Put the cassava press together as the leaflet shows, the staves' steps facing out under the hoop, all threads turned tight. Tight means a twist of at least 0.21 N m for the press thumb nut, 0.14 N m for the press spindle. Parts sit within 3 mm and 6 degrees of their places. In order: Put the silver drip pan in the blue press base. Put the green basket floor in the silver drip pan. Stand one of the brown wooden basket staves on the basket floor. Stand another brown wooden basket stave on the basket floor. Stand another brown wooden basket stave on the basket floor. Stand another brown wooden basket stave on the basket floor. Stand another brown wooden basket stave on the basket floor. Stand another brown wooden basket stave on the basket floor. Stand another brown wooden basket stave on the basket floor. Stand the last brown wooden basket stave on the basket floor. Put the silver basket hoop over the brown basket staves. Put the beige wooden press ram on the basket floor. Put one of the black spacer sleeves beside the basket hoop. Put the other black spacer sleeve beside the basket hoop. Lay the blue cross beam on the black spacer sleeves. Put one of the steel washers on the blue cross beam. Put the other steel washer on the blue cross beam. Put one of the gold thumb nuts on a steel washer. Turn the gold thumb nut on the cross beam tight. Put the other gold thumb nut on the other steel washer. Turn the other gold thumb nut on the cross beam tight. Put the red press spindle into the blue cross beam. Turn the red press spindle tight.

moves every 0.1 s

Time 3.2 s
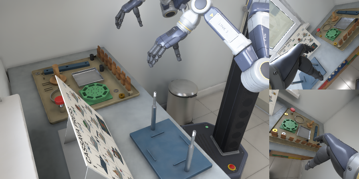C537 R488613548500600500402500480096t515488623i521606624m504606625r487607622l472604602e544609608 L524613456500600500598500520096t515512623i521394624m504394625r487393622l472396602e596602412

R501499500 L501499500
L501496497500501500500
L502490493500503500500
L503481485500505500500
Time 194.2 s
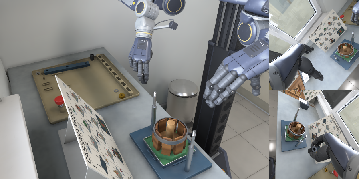C537 R506620438500600500479500402015t515532624i525562626m506562625r490542556l478542551e465561532 L552583362500600500599500514096t515512623i521394624m504394625r487393622l472396602e628587379

R525481458499506500500e510488442
R519487468499505500500e511492456
R513494478500504500500
R507504489
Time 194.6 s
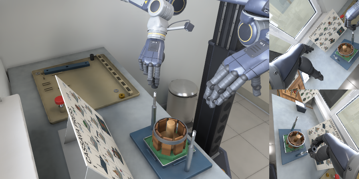C537 R514616425500600500472500404015t515532624i525562626m506562625r490542556l478542551e469557512 L552583361500600500599500514096t515512623i521394624m504394625r487393622l472396602e628587379

R503511497
R500509501
R500503502499500500500
Rt504522492i497487495r500501499
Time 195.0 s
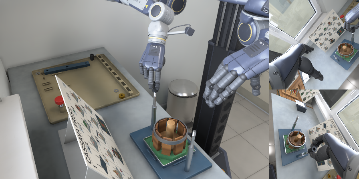C537 R514619424500600500472500404015t515532624i525562626m506562625r490542556l478542551e469559510 L552583362500600500599500514096t515512623i521394624m504394625r487393622l472396602e628587379

hold
hold
hold
hold
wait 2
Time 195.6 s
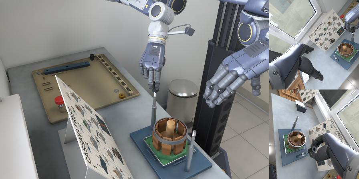C537 R514619424500600500472500404015t515532624i524562625m506562625r490543556l478542551e469559510 L552583362500600500599500514096t515512623i521394624m504394625r487393622l472396602e628587379

R500500503
hold
R500499502
hold
hold
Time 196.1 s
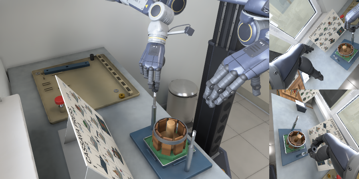C537 R514619425500600500472500404015t515532624i524562625m506562625r490543556l478542551e469559510 L552583362500600500599500514096t515512623i521394624m504394625r487393622l472396602e628587379

R500502503499500500500
R500505504498500499500
R501507504
R501508503
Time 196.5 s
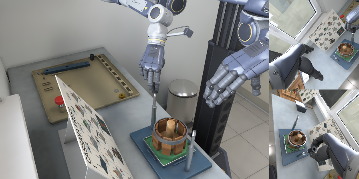C537 R514621425501600498472498404015t515532624i524562625m506562625r490543556l478542551e468560511 L552583362500600500599500514096t515512623i521394624m504394625r487393622l472396602e628587379

Rt502522492m500490496
R500501501
hold
hold
hold
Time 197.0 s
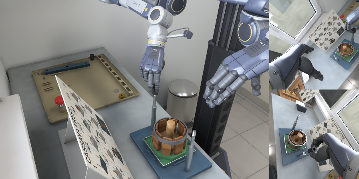C537 R514622425501600498472498404015t515532624i524562625m506562625r490543556l478542551e468561511 L552583362500600500599500514096t515512623i521394624m504394625r487393622l472396602e628587379

R500506502e500499500
R500513501
R501518501
R500522501
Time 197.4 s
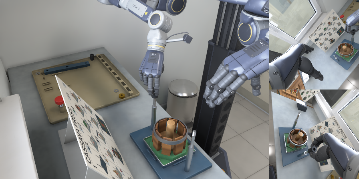C537 R514627425501600498472498404015t515532624i524562625m506562625r490543556l478542551e468563510 L552583362500600500599500514096t515512623i521394624m504394625r487393622l472396602e628587379

R500523502
R500521502
R501516502e501508495
R501511502
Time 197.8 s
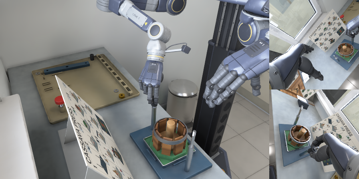C537 R514637425501600498472499404015t515532624i524562625m506562625r490543556l478542551e468568509 L552583362500600500599500514096t515512623i521394624m504394625r487393622l472396602e628587379

R500505501
hold
hold
hold
hold
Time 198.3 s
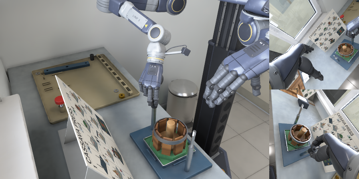C537 R514638425501600498472498404015t515532624i524562625m506562625r490543556l478542551e468569508 L552583362500600500599500514096t515512623i521394624m504394625r487393622l472396602e628587379

R500500502t501511497i499493498m500495498
Rt501500500i500499500m500499500
Rt500499500i500502500m500502500
Rt500498500i500503500m500503500
Rt500497500i500504500m500504500
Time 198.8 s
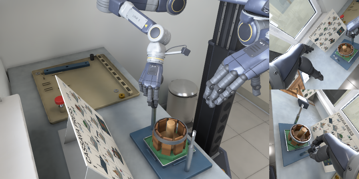C537 R514638425501600498472498404021t515529625i524564626m506565626r490543556l478542551e467569508 L552583362500600500599500514096t515512623i521394624m504394625r487393622l472396602e628587379

R500499501t500493500i500507500m500507500r500499502l500499501
R500492501m500505500r500498506l501497503
R498484503500501500500t500498500i500502500m500501500r500498506l501498505
R487485508500504500500t500498500i500502500m500501500r500497504
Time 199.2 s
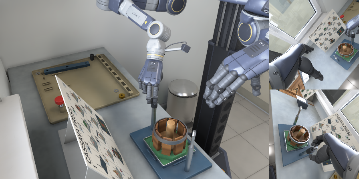C537 R513635426501600498471498404032t515523625i524570626m506570626r490541561l479539554e467568509 L552583362500600500599500514096t515512623i521394624m504394625r487393622l472396602e628587379

R475489514500508500500r500499504l500500502e496491521
R463495523500512500500r500501503l500500502e494492532
R454498531500515500500r500501503e494494541
R455499541500518500500l500500502e496494546
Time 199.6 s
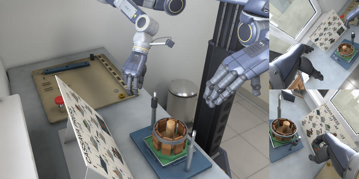C537 R495632437501600498452498412034t515522625i524572626m506571626r490540565l478539557e465564523 L552583362500600500599500514096t515512623i521394624m504394625r487393622l472396602e628587379

R461499549500520500500l500500502e499495549
R467500554500521501500r500500501e502497550
R470500555501521500500e504510551
R470500556501521500500
